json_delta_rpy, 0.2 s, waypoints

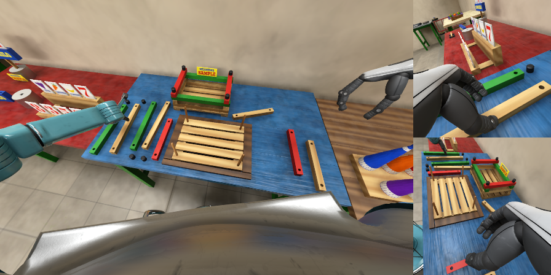R 330 -453 327, -40 22 -89, 84 47 -27, 41, tips 15 19 125, 21 74 126, 4 75 125. L 611 357 74, 41 -13 -90, -29 -96 1, 41, tips 15 -19 124, 21 -75 126, 4 -75 126. Base. Camera 117 -9 609, 52 -7 -85, -13 -99 0

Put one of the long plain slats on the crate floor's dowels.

{"right": {"position": {"x": -17.0, "y": -27.4, "z": -67.1}, "rotation": {"roll": -8.7, "pitch": -7.3, "yaw": 14.1}, "grip": 0.43, "thumb": {"thumb_x": -0.4, "thumb_y": -0.1, "thumb_z": -0.8}, "index": {"index_x": 0.0, "index_y": 0.7, "index_z": -0.8}, "middle": {"middle_x": 0.0, "middle_y": 0.1, "middle_z": 0.0}}, "left": {"position": {"x": 2.0, "y": 1.5, "z": -13.9}, "rotation": {"roll": 0.4, "pitch": 0.6, "yaw": 2.4}, "thumb": {"thumb_x": 0.1, "thumb_y": 0.3, "thumb_z": 0.0}, "index": {"index_x": 0.0, "index_y": 0.5, "index_z": -0.8}, "middle": {"middle_x": 0.0, "middle_y": 0.8, "middle_z": -0.9}}, "base": {"forward": -0.5, "left": -0.1, "turn_left": 0.0}}
